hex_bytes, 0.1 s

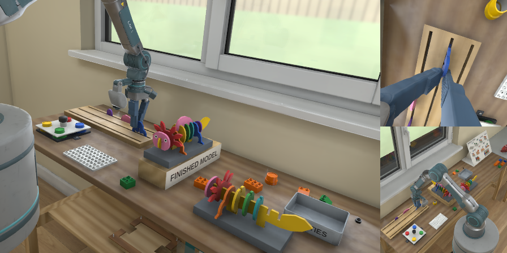R -173 426 1104, 0 100 0, -60 0 -80, 5. Base. Camera 481, 4 35 94, 100 -10 0

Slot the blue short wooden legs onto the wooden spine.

7FC8007AB800800800FFF800800800
